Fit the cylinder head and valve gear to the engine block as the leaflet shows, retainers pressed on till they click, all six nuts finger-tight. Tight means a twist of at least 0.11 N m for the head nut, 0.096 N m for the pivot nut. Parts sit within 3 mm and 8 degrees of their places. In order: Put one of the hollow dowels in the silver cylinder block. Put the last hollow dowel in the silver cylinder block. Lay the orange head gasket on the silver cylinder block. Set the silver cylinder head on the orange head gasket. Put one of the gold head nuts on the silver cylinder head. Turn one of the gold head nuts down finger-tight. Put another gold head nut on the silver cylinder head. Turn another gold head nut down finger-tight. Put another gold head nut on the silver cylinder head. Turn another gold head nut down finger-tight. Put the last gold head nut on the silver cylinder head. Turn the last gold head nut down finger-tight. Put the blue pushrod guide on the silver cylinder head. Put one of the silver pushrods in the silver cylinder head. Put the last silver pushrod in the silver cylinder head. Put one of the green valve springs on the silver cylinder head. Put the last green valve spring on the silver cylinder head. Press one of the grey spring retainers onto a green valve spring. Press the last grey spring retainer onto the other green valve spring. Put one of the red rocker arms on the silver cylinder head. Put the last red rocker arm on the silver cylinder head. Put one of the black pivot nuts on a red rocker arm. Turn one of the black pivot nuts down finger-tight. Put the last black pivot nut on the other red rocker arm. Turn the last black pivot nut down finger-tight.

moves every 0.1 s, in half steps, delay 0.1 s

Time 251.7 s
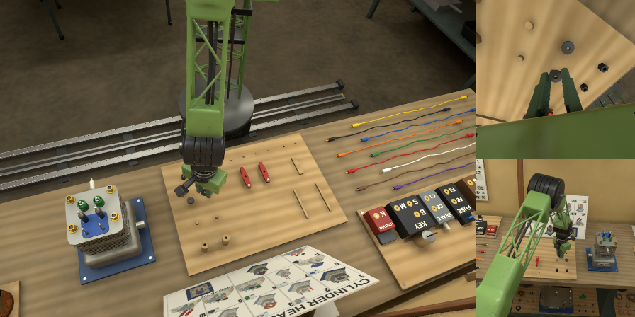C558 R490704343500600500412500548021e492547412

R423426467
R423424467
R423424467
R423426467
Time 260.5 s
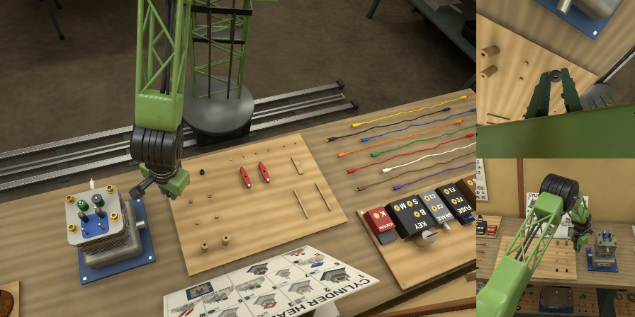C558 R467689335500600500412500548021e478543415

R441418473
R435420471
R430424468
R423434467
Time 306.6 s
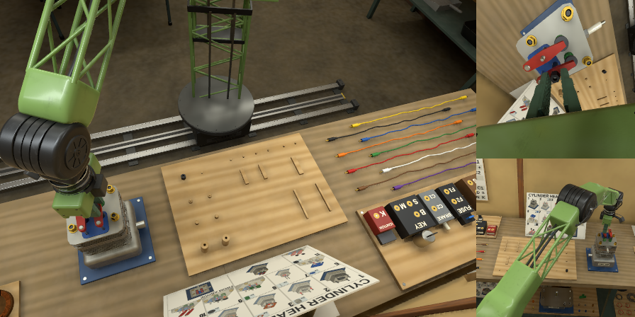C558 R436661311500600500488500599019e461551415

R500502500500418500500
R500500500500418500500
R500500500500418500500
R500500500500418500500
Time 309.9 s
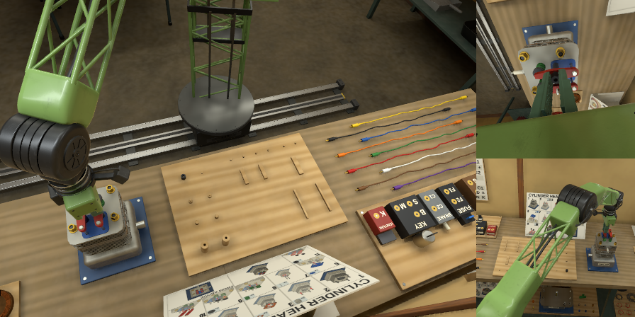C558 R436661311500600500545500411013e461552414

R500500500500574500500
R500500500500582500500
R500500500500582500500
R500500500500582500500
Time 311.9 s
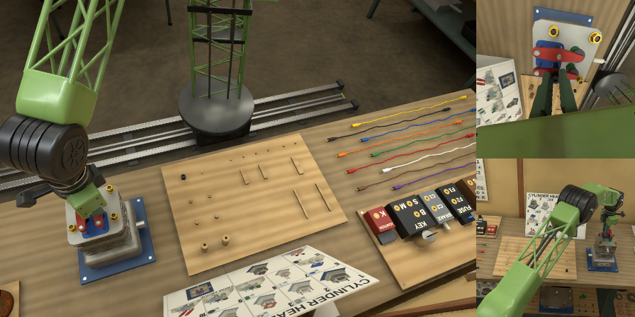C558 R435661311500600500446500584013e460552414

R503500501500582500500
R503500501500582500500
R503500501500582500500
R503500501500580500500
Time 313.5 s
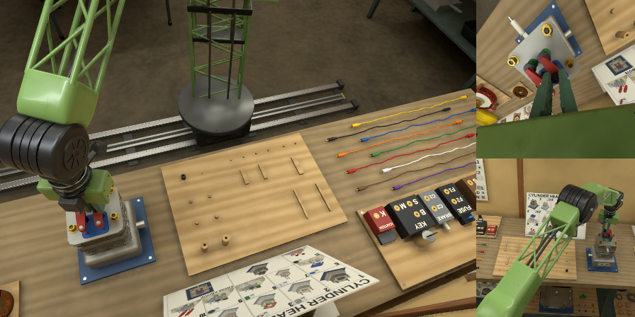C558 R436661311500600500600500496013e460552414

hold
R502500499500498500514
R502500499500498500506
hold
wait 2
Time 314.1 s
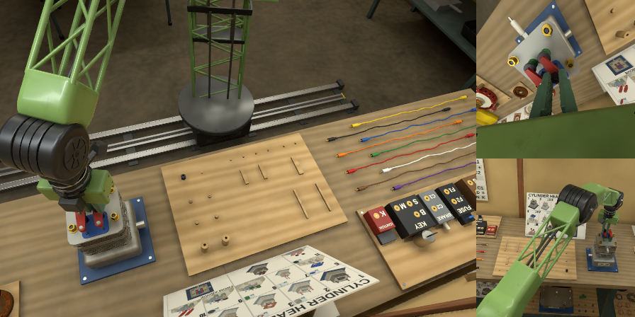C558 R436661311500600500600500496013e460552414

hold
R498500501500498500500
R498500501500472500500
R500500500500440500500
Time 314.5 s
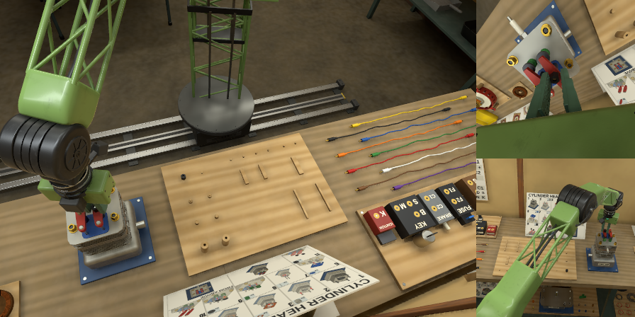C558 R436661311500600500600500499019e461552414

R500500500500422500500
R500500500500418500500
R500500500500420500500
R500500500500420500500
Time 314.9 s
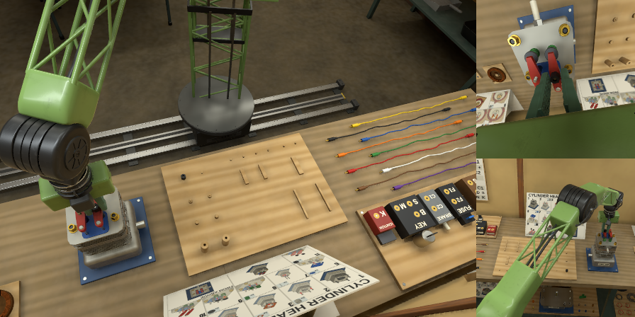C558 R436661311500600500588500548019e461552414

R500500500500418500500
R500500500500418500500
R500500500500418500500
R500500500500418500500
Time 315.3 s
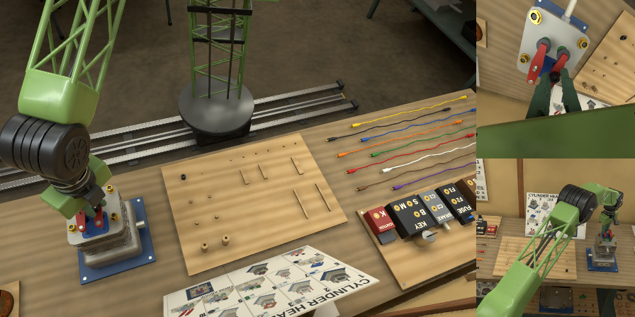C558 R436661311500600500544500590019e461551415

R500500500502420499500
R500500500502420499500
R500500500500418500500
R500500500500418500500
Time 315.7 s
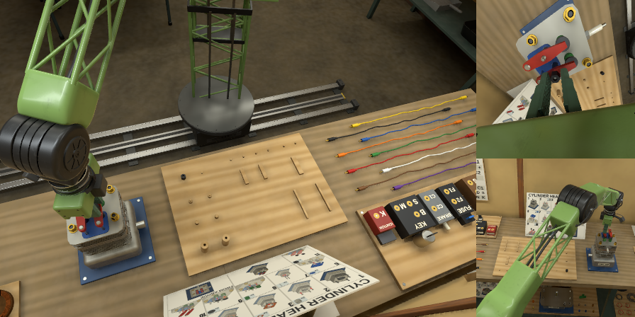C558 R436661311500600501484499599019e461552414

R500500500500418500500
R499502498500418500500
R500498500500420500500
R500498500500420500500
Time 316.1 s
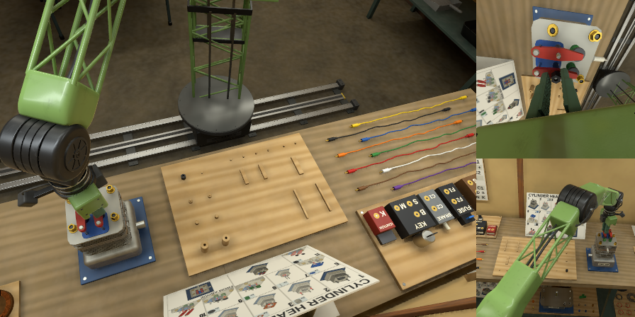C558 R436661311500600500429500571019e461552414

R500500500500418500500
R500502500500418500500
R500500500500418500500
R500500500500418500500
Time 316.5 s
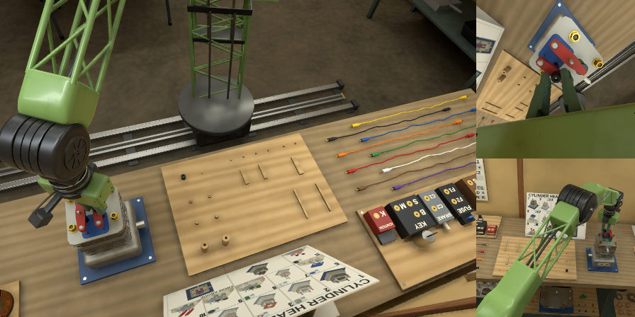C558 R436661311500600500400500509019e461552414

R500500500500420500500
R500500500500420500500
R500500500500418500500
R500500500500418500500
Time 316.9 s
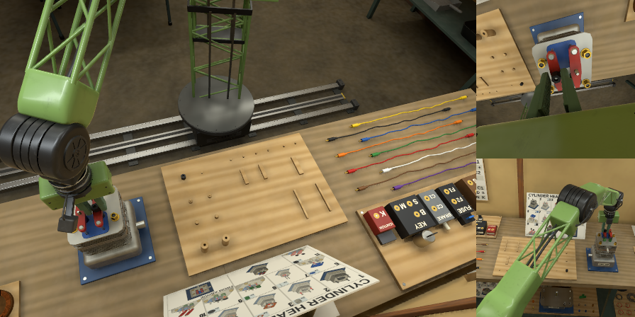C558 R436661311500600500410500456019e461552415

R500500500500420500500
R500500500500446500500
hold
hold
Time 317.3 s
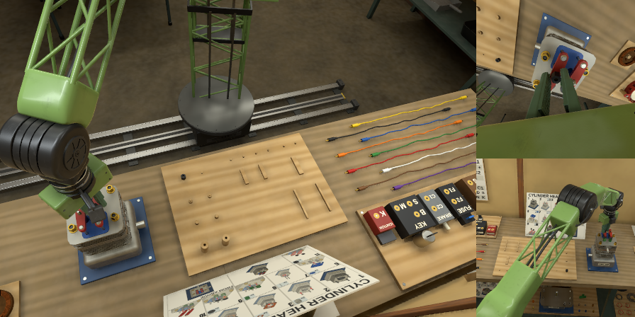C558 R436661311500600500445500416019e460552415

R500500500500500500481
hold
hold
hold
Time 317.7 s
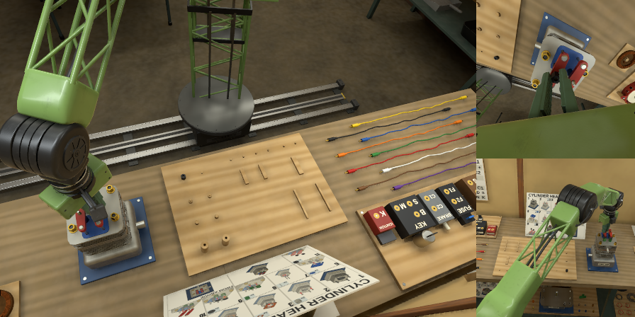C558 R436661311500600500447500415014e460552415

R501500502500502500500
R501500502500528500500
R501500502502560499500
R501500502502576499500
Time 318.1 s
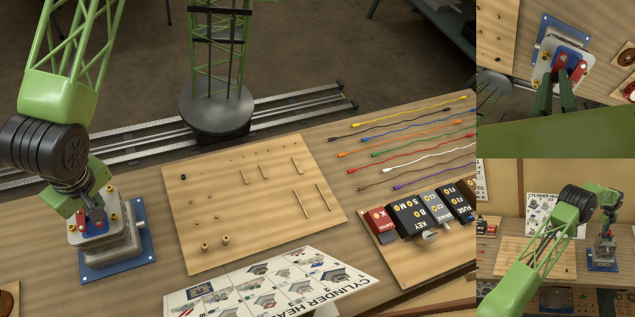C558 R436661311500600500440500420013e460552415

R501500502500580500500
R501500502500582500500
R501500502500582500500
R501500502500580500500
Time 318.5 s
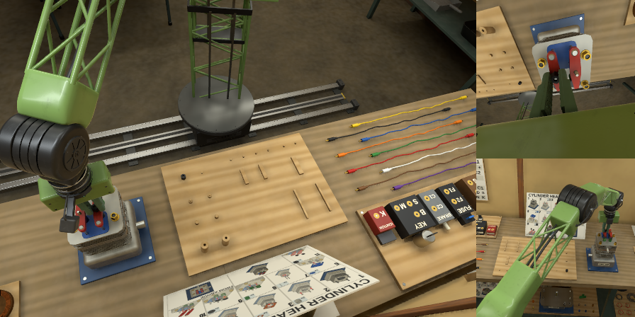C558 R436661311500600500405500467013e460552414

R501500502500580500500
R501500502502580499500
R501500502502582499500
R501500502500582500500
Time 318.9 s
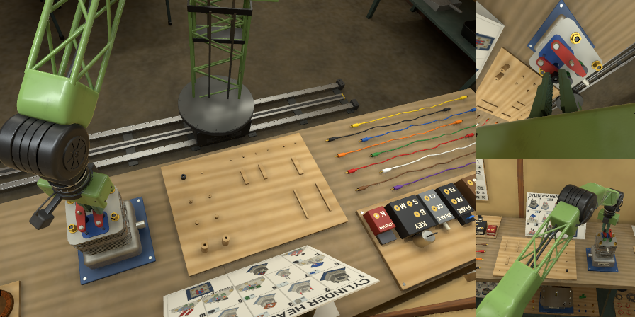C558 R436661311500600500404500527013e460552414

R503500501500580500500
R503500501500580500500
R503500501500580500500
R501500502500580500500
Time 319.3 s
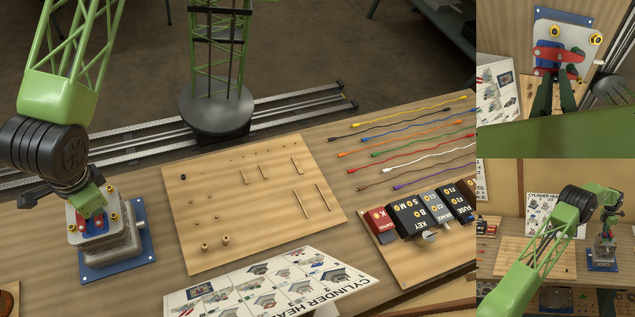C558 R436661311500600500443500582013e460552414

R501500502500580500500
R503500501500580500500
R503500501500580500500
R503500501500580500500
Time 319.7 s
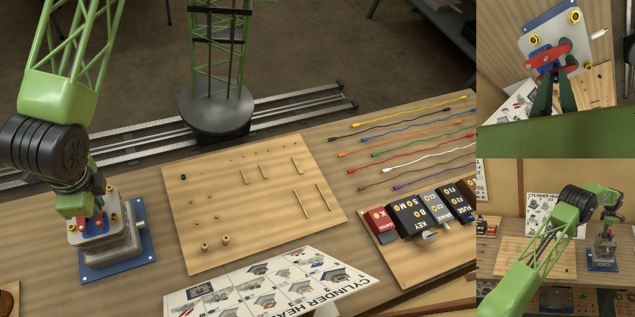C558 R436661311500600500492500600013e460552414

R503500501500582500500
R503500501500576500500
R503500501500548500500
hold
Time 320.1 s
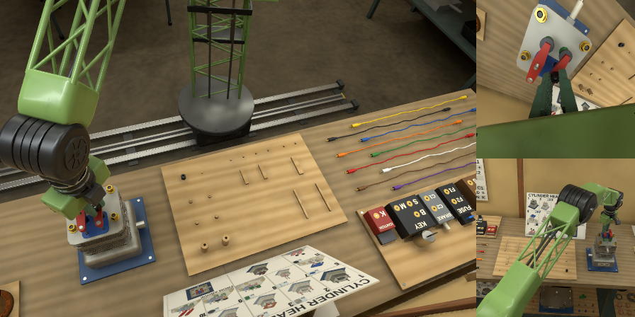C558 R436661311500600500548500588014e461552414

hold
R501500502502502499500
hold
hold
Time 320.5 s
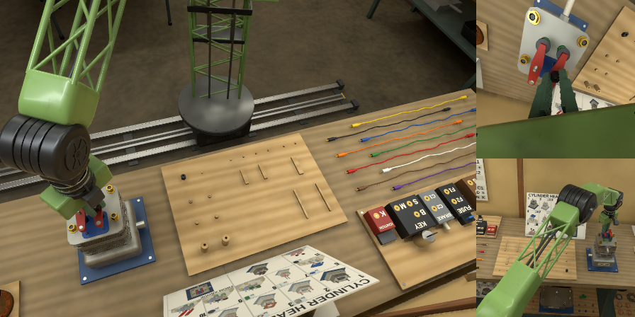C558 R436661311500600500555500584014e461552414

R501500502500500500514
R501500502500500500505
hold
hold
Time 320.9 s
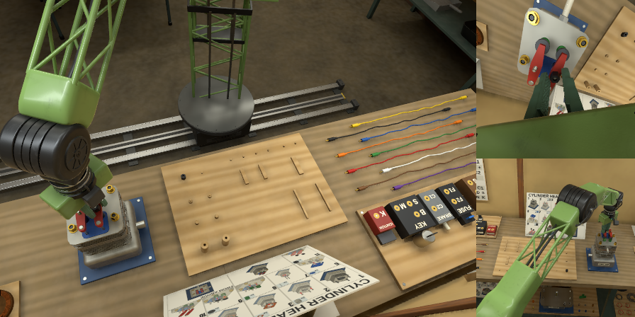C558 R436661311500600500555500584021e461552414

hold
hold
R500488500
R500472500
R501448504499496498500
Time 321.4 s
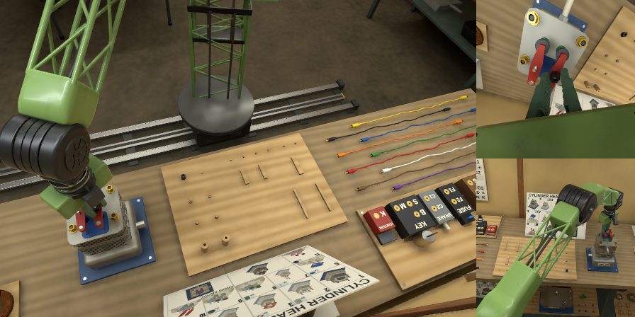C558 R436660311500600500555500584019e461551415

R505438509499488498506
R515448520500472500500
R525472532500454500500
R535492541500440500500
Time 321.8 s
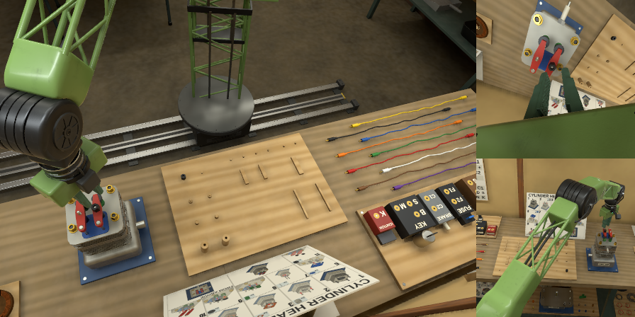C558 R437649314500600500545500589025e462543418

R537506549500430500500
R540520550500426500500
R540538550502426499500
R538556551502426499500
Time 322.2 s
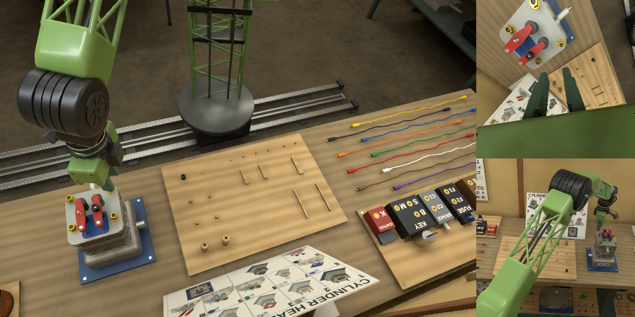C558 R446651325500600500489501599025e468531424

R538572551500426500500
R540578550500428500500
R540580550500430500500
R537582549500430500500
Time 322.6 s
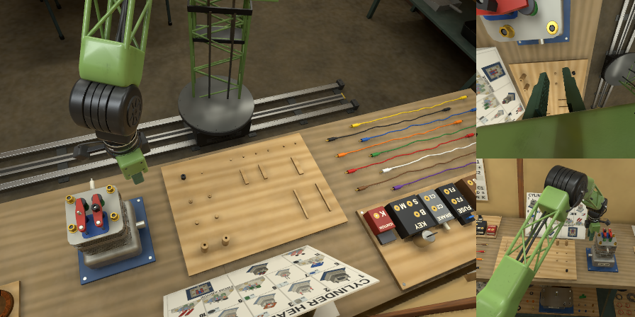C558 R455667336500600500439500579025e471530424

R537582549500428500500
R537582549500428500500
R538584551500428500500
R538584551502430499500
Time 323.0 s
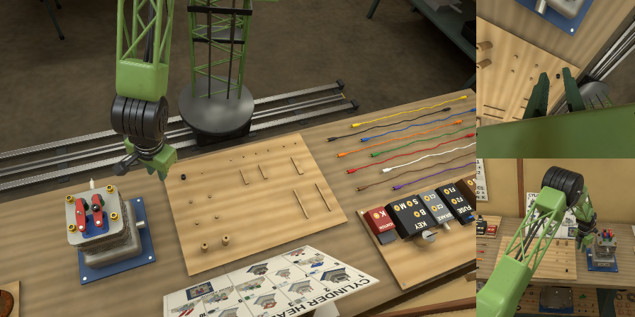C558 R463685347500600500406500535025e475534421

R539582548502430499500
R536576545500432500500
R531570542500438500500
R523550532500456500500
